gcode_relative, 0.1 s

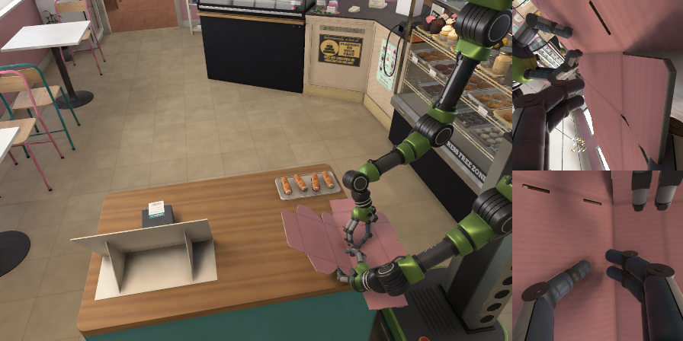R 485 -6 26, 35 51 -78, 91 1 42, 18, tips 0 -17 145, 12 18 146, -12 18 147. L 553 77 50, 6 -93 -36, 69 30 -66, 41, tips 0 35 146, 12 -24 146, -12 -23 146. Base. Camera 943 877 1123, -9 -78 -62, -99 15 -4

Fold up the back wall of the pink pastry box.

T1 G91 G1 X0.0 Y0.0 Z0.0 A0.0 B0.0 C0.0 S44.3
T2 G91 G1 X0.0 Y0.0 Z0.0 A0.2 B-0.1 C0.0 S38.3
T2 M100 (thumb) 0.0 3.0 0.1
T2 M100 (index) 0.0 -3.4 0.0
T2 M100 (middle) 0.0 -3.8 0.4
